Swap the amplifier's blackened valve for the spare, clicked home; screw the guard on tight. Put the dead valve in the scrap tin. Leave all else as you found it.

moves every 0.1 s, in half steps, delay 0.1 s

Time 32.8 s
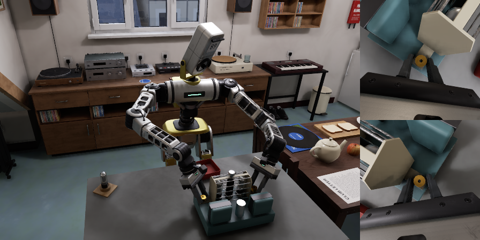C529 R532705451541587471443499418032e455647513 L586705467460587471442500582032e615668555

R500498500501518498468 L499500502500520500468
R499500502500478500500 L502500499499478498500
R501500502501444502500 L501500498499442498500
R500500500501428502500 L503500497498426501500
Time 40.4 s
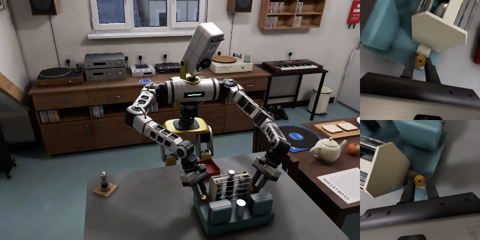C529 R532705451538587467436499424024e455644513 L586705467457587476451500587024e612665551

R501500502500426500500 L504502499500426500500e532534537
R501500502500430500500 L504502499500430500500e512538526
R500500500500436500500 L504502499500436500500
R500500500501440502500 L504502499500438500500
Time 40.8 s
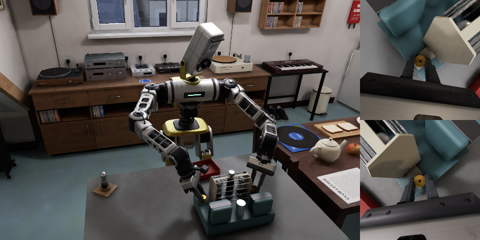C529 R532705451549587491482500402023e458650512 L586705467475587457414500550023e618672558

R498500501500452500500 L504502499500450500500
R498500501500476500500 L502502499500474500500
R499500498500504500510 L502502499499504498510
R499500498500534500509 L500502500500536500509
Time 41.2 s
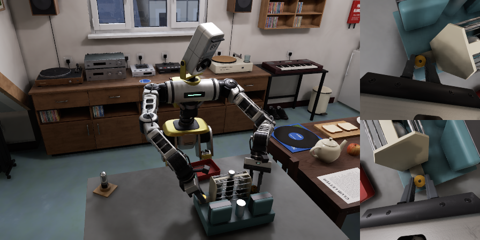C529 R532705451550587505509500400024e470652512 L586705467488587452403500525029e617674559

R499500498500554500500 L498500501500556500500
R500500500500560500500 L498498501500560500500
R500500500500566500500 L496498501500564500500
R499500498499572498500 L498500501500572500500
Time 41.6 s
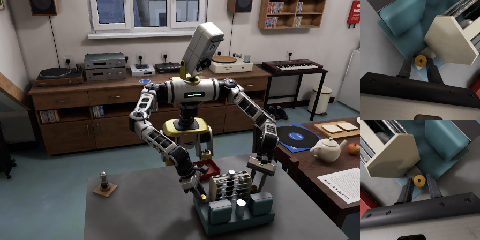C529 R532705451547587485470499404032e459650512 L586705467470587460420500560032e618672558

R499498498501576498500 L499500502500576500500
R499498498501558498500 L499498502498558501500
R499500498500526500468 L499498502498526501468
R500502500500486500500 L500502500500486500500
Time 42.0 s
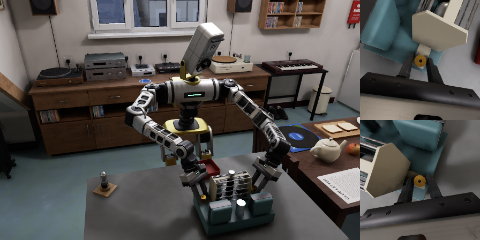C529 R532705451536586465431500427031e455644513 L586705467455587477455500589032e612666552

R500500500500450500500 L501502498502448499500
R501500502501430502500 L501502498500428500500
R501500502501428502500 L501502498500428500500e522534531
R501500502500432500500 L503502497500434500500e503534518
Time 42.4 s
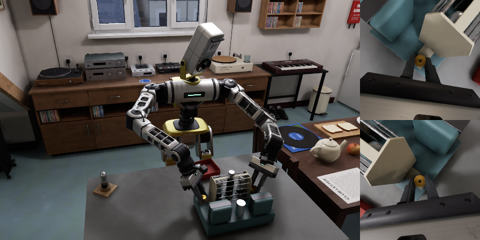C529 R532705451546587481463500407023e456648512 L586705467467587462425500566023e617669557

R498500501500438500500 L503502497500438500500
R498500501500442500500 L503502497500440500500
R498500501500460500500 L504500499500460500500
R498500501500486500510 L502500499500486500510
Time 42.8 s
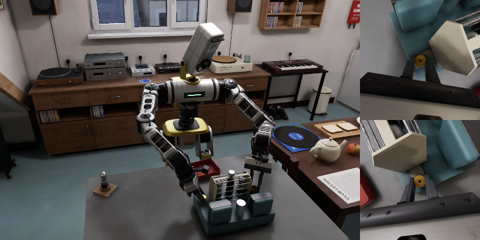C529 R532705451550587503507500400023e467652512 L586705467487587452404500527023e617674559

R498500499501518502509 L501500498500516500500
R499500496501544502500 L499502498500544500500
R501500498500558500500 L500500500500558500500
R500500500499562498500e441494505 L499500502500562500500
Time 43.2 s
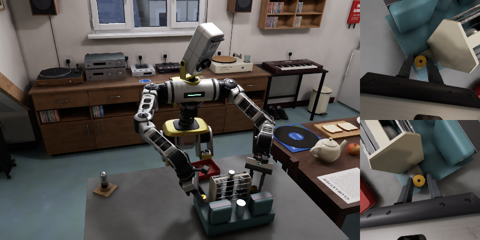C529 R532705451549587494489500401032e464651512 L587705466478587455410500544033e617674559

R500500500499568498500 L497500503500568500500e489470478
R499500498499574498500 L498500501500574500500
R499498498499572498500 L498498501500572500500
R499500498502546499500 L499498502500546500500
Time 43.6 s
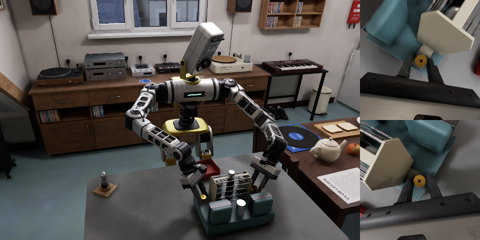C529 R532705451540586470441499419032e455648513 L586705467459587472444500583033e615668555

R500500500502510499468 L499500502500510500467
R500500500500470500500 L502502499499470498500
R501500502500440500500 L503502497499438498500
R501500502500428500500 L503500497500426500500e532536537
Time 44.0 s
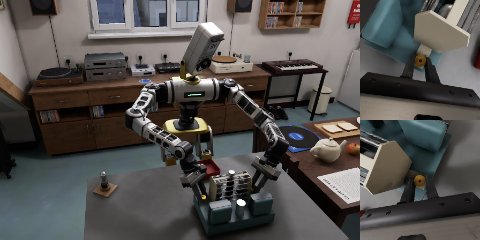C529 R532705451541587472443500418023e454647513 L586705467460587471442500581023e613666553

R501500502500430500500 L503500497500430500500
R500500500500436500500 L503500497498436501500
R500500500500438500500 L503500497498438501500
R498500501500446500500 L504500499500446500500
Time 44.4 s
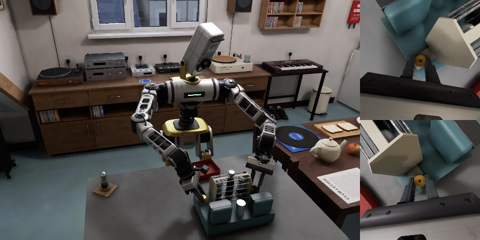C529 R532705451550587496491500400023e461652512 L586705467479587455409500542023e618672559

R498500501500470500500 L502500499499470498500
R498500499500498500510 L502500499499498498510
R499500498501530502500 L502500499500530500500
R499500498500552500500 L499500498500552500500
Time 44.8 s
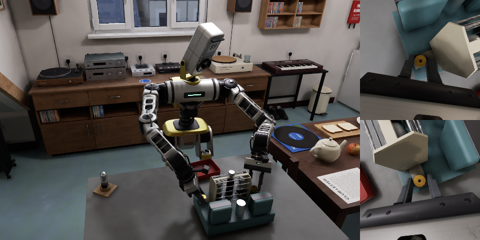C529 R532705451550587503506500400033e470653512 L587705467486587453404500529033e618673559

R500500500499560498500 L498500501500560500500
R499500498500564500500 L496500501500564500500
R501500498500570500500 L496500501500570500500
R499500498500576500500 L499500502498576501500
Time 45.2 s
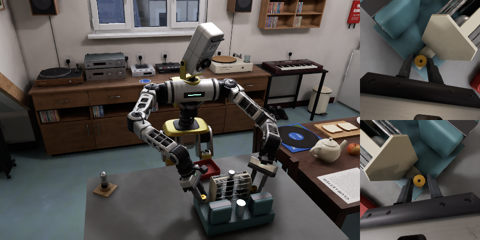C529 R532705451545587480460499408033e457651512 L586705467466587464427500569033e617670557

R498500501501562498500 L499498502498562501500
R500498500501532498500 L499498502500532500500
R500500500500496500467 L500500500499494498467
R502500499501456502500 L501502498499456498500
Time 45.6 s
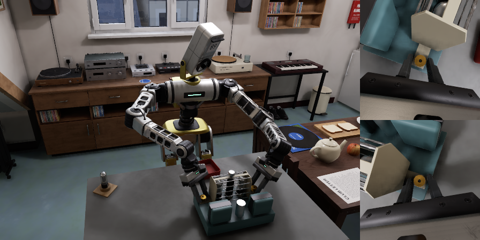C529 R532705451537587466432500427033e455646513 L586705467455587478455500589033e611665551

R501500502500432500500 L503502497500432500500
R501500502500426500500 L503502497500426500500e522538533
R501500502500432500500 L504502499500432500500e504542522
R500500500500438500500 L504502499500436500500
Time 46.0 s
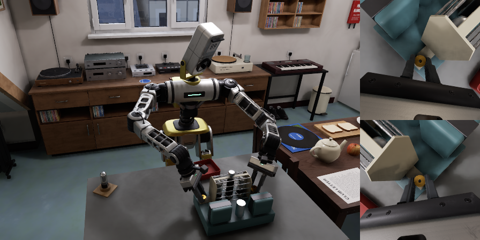C529 R532705451548587487473500404023e457650512 L586705467471587460419500558023e617671557

R498502501500440500500 L504502499500438500500
R498500501500456500500 L504502499500456500500
R498500501500480500510 L502502499500480500510
R499500498500512500509 L502502499500510500509
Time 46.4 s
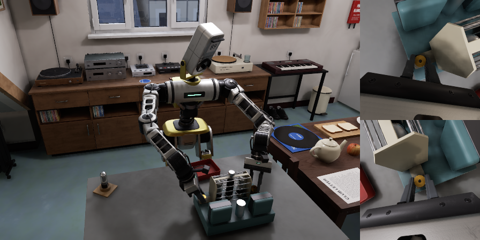C529 R532705451550586505510500401023e470653512 L586705467488587452403500525023e617675559

R499500496501542502500 L500502500500540500500
R500500500500556500500 L498498501500556500500
R500500500499560498500 L498498501500562500500
R499500498500566500500e457472504 L496500501500568500500
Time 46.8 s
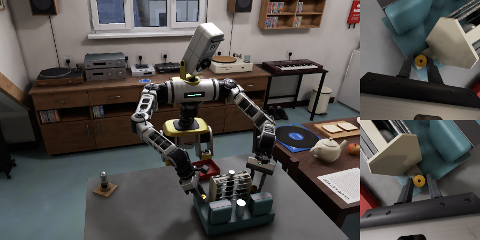C529 R532705451549587490480500402032e461652512 L587705467474587458415500552032e617673559

R499500498500574500500 L496500501500574500500
R499500498499574498500 L499500502500574500500
R500500500501550498500 L499498502498550501500
R500498500502520499468 L498498501498518501468
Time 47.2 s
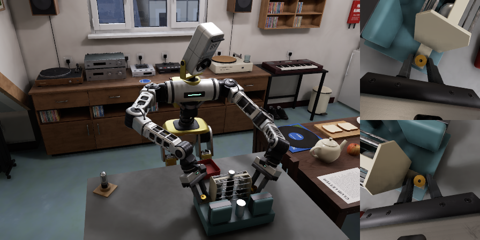C529 R532705451538586466434499425032e455645513 L586705467456587476452500588032e612667552

R500500500500480500500 L500500500500478500500
R500502500500444500500 L501502498500444500500
R501502502500426500500 L503502497500428500500
R501502502500428500500 L503502497500428500500
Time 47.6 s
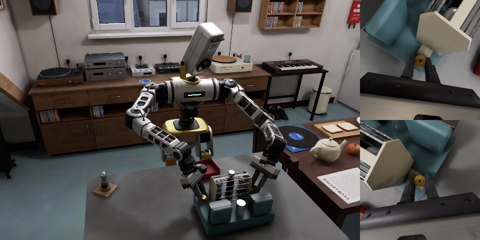C529 R532705451544587476453500412023e455647513 L586705467463587467433500574023e614669555

R501502502500434500500 L503502497500434500500
R500502500501438502500 L503502497500438500500
R498502501501444502500 L504502499500442500500
R498502501500466500500 L504502499500464500500
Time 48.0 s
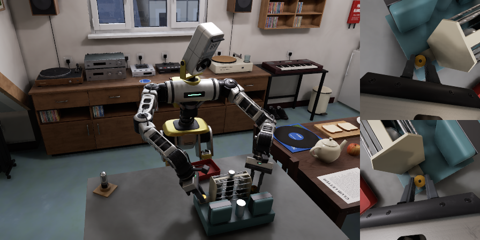C529 R532705451550587500501500400023e464652512 L586705467483587453406500534023e618672559

R498502501500492500510 L502502499500492500510
R499502498500524500509 L502502499500524500500
R501500496500548500500 L499502498500548500500
R499498498500558500500 L498498499500560500500
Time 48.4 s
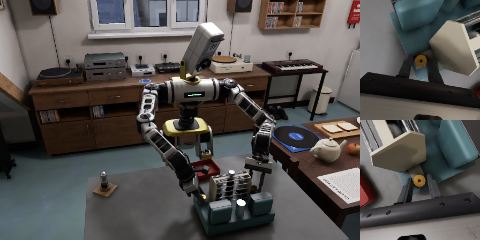C529 R532705451550587499498500400032e467652512 L587705467482587453407500536033e618673559

R500498500500564500500 L496498501500564500500
R499500498500570500500 L499500502500568500500
R499500498499574498500 L499500502500574500500
R499500498499566498500 L499498502500568500500
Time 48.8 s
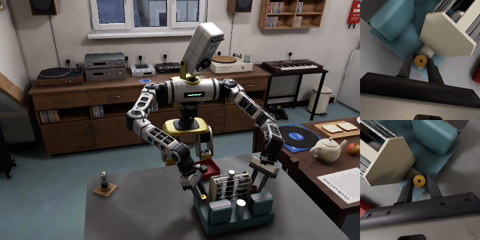C529 R532705451543587475450499413032e456648512 L586705467462587468435500576033e616669556

R500498500502540499500 L498498501498540501500
R500500500502504499468 L498500501499502498467
R500500500500464500500 L502500499499462498500
R499502502500436500500 L503502497500434500500
